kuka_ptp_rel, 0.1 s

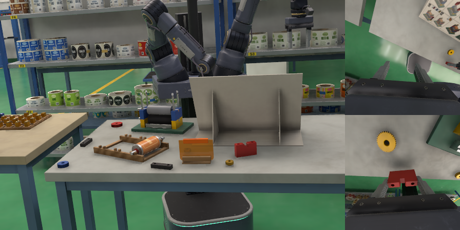R joints -6 56 19 109 -33 47 63, 325 -29 66, -34 6 -94, -17 -99 0, 75. L joints -8 13 -26 90 -14 73 -13, 426 375 323, 0 0 -100, 0 -100 0, 70. Torso joints 596. Base. Camera 2252 -457 565, -96 13 -26, 15 98 -8

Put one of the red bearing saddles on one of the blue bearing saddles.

R: PTP_REL {A1 1.01, A2 -2.74, A3 1.82, A4 -1.40, A5 0.10, A6 6.12, A7 -6.46}
R: GRIP(65.3)
